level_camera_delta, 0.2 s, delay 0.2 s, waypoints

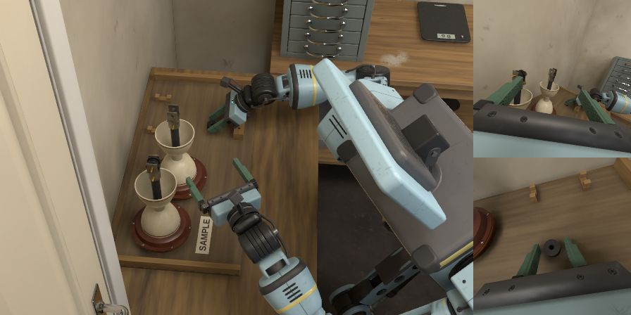R -59 1487 1423, -71 71 3, 5 1 100, 47. L -42 1200 988, -48 -3 88, 88 1 48, 110. Base. Camera 1523, 1 76 65, 100 -1 0

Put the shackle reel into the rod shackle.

R500500500500499500481 L500500500 B500500500
